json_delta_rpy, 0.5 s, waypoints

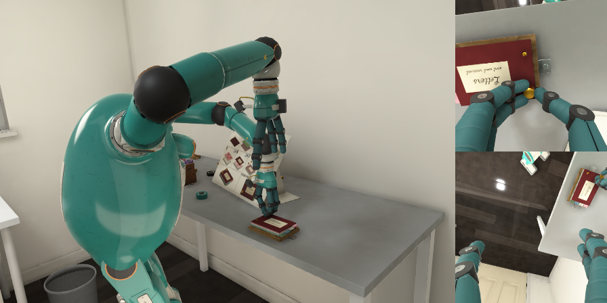R 310 -384 325, 1 0 -100, 68 73 1, 126, tips 0 -75 146, 12 74 147, -12 74 147. L 411 -93 47, -1 0 -100, -30 95 1, 6, tips 0 12 145, 12 -11 146, -12 -11 146. Base. Camera 9 -1142 539, 25 94 -24, 96 -27 -6

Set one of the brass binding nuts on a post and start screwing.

{"right": {"position": {"x": 0.4, "y": 0.2, "z": -0.1}, "index": {"index_x": 0.0, "index_y": -0.1, "index_z": 0.0}, "middle": {"middle_x": 0.0, "middle_y": -0.1, "middle_z": 0.0}}, "left": {"position": {"x": 0.0, "y": 0.1, "z": 0.0}, "rotation": {"roll": 0.0, "pitch": 0.0, "yaw": 0.2}, "grip": 0.17, "thumb": {"thumb_x": 0.0, "thumb_y": 7.1, "thumb_z": 0.1}, "index": {"index_x": 0.0, "index_y": -8.9, "index_z": 0.1}, "middle": {"middle_x": 0.0, "middle_y": -8.6, "middle_z": 0.0}}}
